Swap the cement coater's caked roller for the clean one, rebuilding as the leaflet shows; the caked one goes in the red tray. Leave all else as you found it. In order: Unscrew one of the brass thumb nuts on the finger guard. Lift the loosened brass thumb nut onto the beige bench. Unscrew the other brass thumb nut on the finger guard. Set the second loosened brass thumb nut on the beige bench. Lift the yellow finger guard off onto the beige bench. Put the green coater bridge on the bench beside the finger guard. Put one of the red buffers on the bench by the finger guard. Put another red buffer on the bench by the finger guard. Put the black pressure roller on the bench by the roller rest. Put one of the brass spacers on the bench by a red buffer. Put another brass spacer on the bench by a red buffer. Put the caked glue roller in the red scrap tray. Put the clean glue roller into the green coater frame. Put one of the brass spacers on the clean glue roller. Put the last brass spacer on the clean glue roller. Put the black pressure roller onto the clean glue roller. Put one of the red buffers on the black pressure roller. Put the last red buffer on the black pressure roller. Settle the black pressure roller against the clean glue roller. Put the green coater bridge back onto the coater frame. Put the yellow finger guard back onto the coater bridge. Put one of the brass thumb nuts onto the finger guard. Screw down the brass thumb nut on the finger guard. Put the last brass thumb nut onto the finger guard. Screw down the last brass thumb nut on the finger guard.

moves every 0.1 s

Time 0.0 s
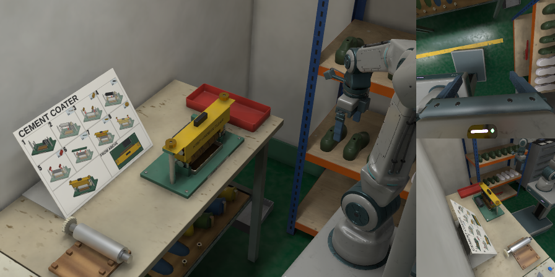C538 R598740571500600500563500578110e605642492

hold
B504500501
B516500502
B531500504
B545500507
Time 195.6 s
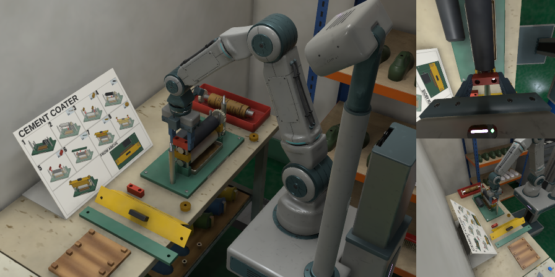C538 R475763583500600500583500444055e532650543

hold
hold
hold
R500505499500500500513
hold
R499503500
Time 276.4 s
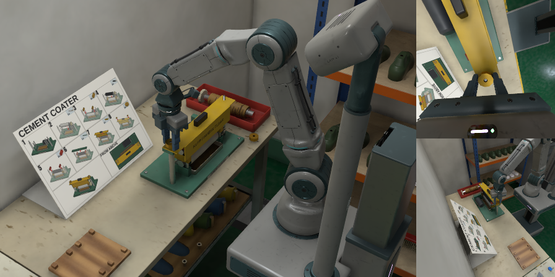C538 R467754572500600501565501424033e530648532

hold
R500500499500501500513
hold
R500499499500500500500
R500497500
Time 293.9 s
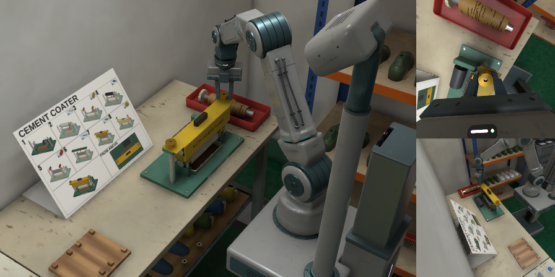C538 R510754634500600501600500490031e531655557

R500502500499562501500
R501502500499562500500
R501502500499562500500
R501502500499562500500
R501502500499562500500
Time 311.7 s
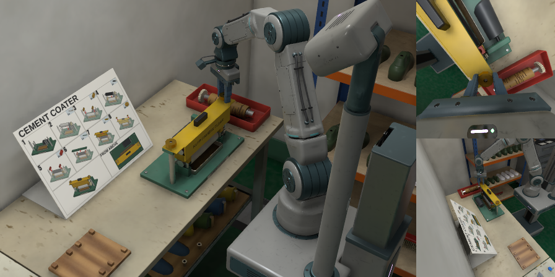C538 R510754634500600500451500587032e544655563

R500501500500560500500
R500501500500559500500
R500501500499559500500
R500501500499559500500
R500501500499559500500
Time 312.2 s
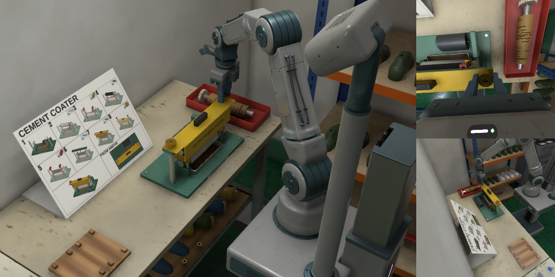C538 R510754634499600501563500578032e538655560

R500501500499559500500
R500501500499560500500
R500501500499560500500
R500501500499559500500
R500501500499559501500
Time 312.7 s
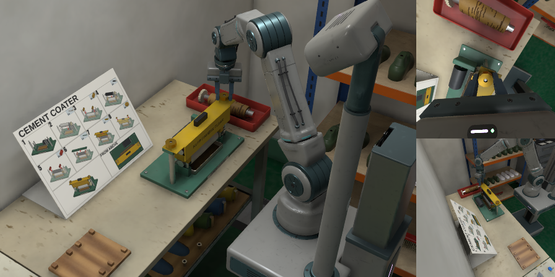C538 R510754634500600501598500481032e532655558

R500501500499559501500
R501502500499558501500
R501502500499551501500
R501502500500541500500
R501502500500528500500e490503497
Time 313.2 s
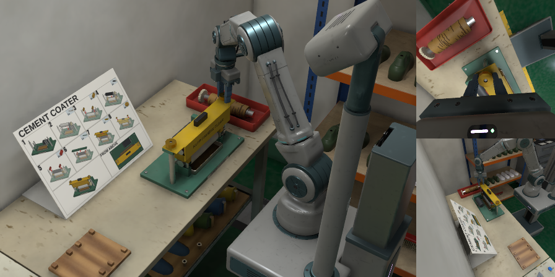C538 R510754634500600500551500414032e526657556

R501502500500519500500
R501502500500515500500
R501502500500512500500
R501502500500507500500
R501502500500503500500
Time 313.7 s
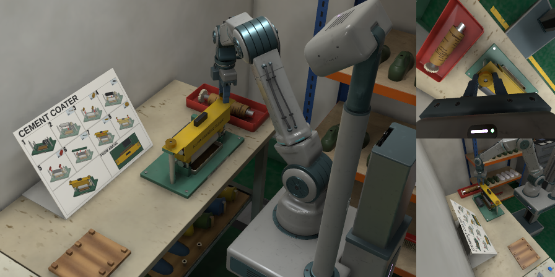C538 R510754634500600500526500404032e524657555

hold
hold
R501502500500507500500
R501502500500515500500
R501502500500519500500
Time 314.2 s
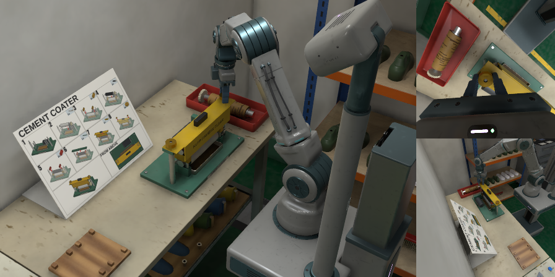C538 R510754634500600500512500401032e523658555

R501502500500519500500
R501502500500519500500
R501502500500519500500
R501502500499520500500
R500502500499520500500
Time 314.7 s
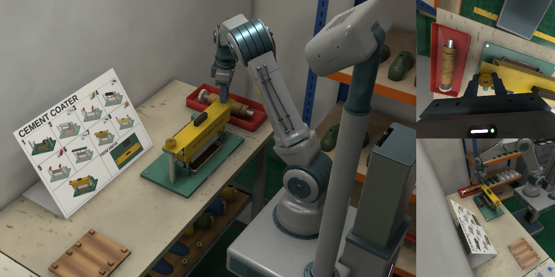C538 R510754634499600500477500403031e520658554

R500502500500519500500
R500502500500519500500
R500502501499520499500
R500502501499520499500
R500502501500515500500
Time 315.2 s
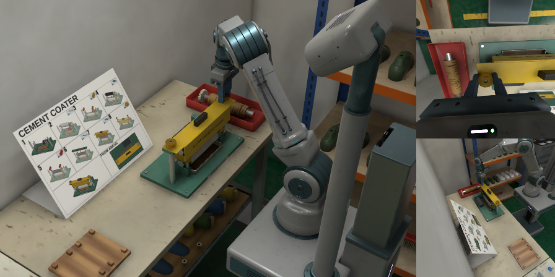C538 R510754633500600500446500416031e517660553

R500500501500495500500
hold
hold
hold
hold
R500500501500498500515
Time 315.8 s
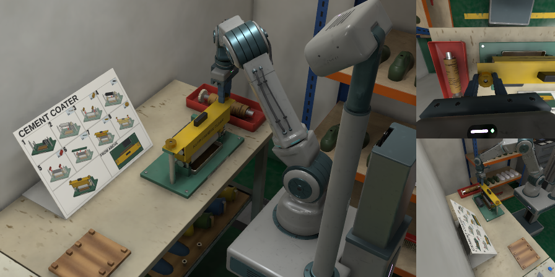C538 R510754634500600500451500413031e518659553

R500499501
hold
R500497500
R500487499
R501475499
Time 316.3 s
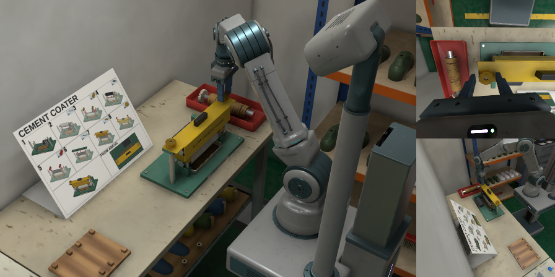C538 R510750634500600500452500412046e518659553

R507465495
R515461491
R524461486
R530464482500500500534
R531469481
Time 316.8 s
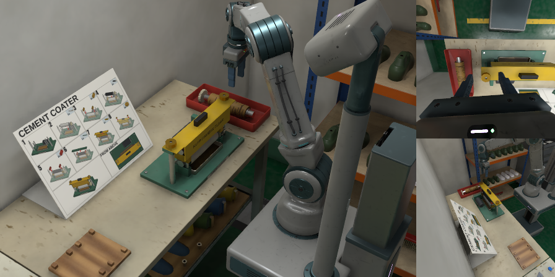C538 R521731627499600501452500412073e530650543

R529476482
R522487487
R514496491
R506500496
R502501499
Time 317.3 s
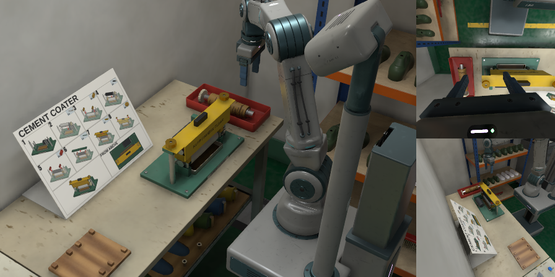C538 R529726621499600501452500412080e541646536

hold
hold
hold
hold
hold
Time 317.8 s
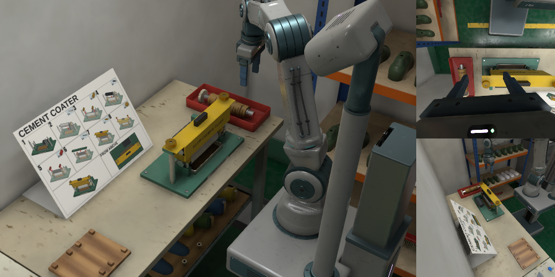C538 R529726622500600500452500412080e541646537

hold
hold
hold
hold
hold
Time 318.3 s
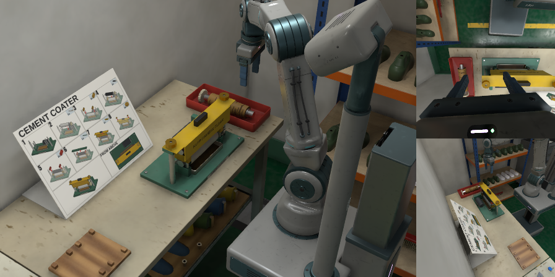C538 R529726622500600500452500412080e541646537

done
